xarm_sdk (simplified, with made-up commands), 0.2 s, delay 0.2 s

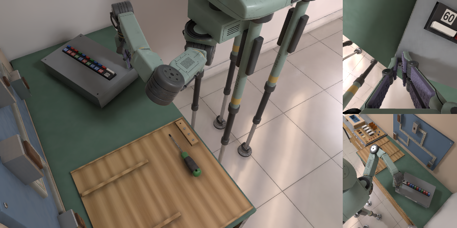R 460 -170 97, 0 0 -100, 66 -75 0, 8. Base. Camera 792 680 923, -32 -51 -80, -84 54 -1
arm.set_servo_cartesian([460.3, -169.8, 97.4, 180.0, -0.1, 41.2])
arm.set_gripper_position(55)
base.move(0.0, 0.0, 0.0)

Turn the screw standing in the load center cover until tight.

arm.set_servo_cartesian([461.2, -175.5, 95.3, 180.0, -0.1, -11.6])
arm.set_gripper_position(0)
